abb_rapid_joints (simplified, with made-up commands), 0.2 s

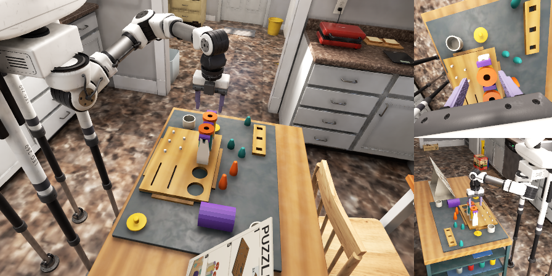R joints -71 110 75 110 68 98 47, 663 94 192, 0 5 -100, 100 0 0, 67. Torso joints 651. Base. Camera 748 -619 672, -9 75 -66, 98 17 7
MoveAbsJ [-70.6,110.0,75.3,110.3,68.0,98.2,46.9], v10, fine, tool0;
g_MoveTo 67.3;
Set_torso [651.4];
Set_base [0.0,0.0,0.0];

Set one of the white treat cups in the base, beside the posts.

MoveAbsJ [-77.0,109.3,74.9,113.3,70.4,99.1,50.8], v300, fine, tool0;
Set_base [0.0,-0.1,0.0];
